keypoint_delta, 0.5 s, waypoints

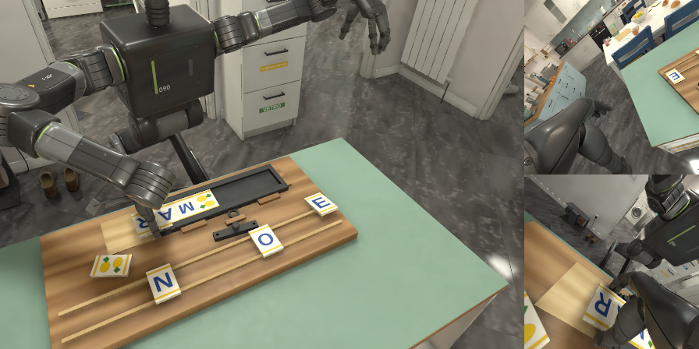R -245 650 559, 2 100 2, -46 -1 89, 85, tips 15 -3 124, 24 96 125, 7 97 125, -10 40 64, -22 40 57. L 268 381 956, 0 100 0, -62 0 78, 96, tips 15 12 123, 21 -106 124, 4 -106 125, -13 -107 122, -28 -104 102. Base. Camera 1532, 2 67 74, 100 -2 0

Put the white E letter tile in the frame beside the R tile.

R510473502498500493501500505t500500500i500500500m500500500r500500502l500500502 L500500500 B500500500
